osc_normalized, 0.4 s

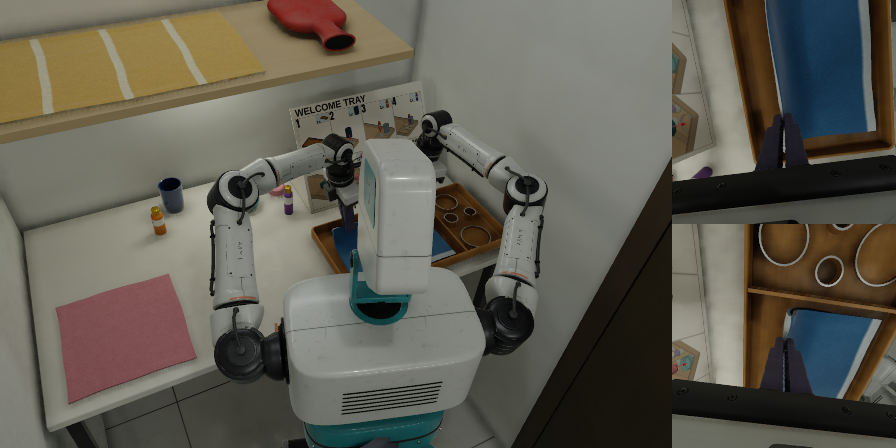R 583 -224 72, -5 13 -99, -96 -29 1, 4. L 528 -39 73, 5 -16 -99, -96 -29 0, 5. Base. Camera -515 192 1085, 71 -13 -69, -15 -99 3

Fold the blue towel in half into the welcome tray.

[0.152, 0.044, -0.229, 0.000, 0.000, 0.000, 1.00, 0.148, 0.047, -0.230, 0.000, 0.000, 0.000, 0.91, 0.000, 0.000, 0.000]
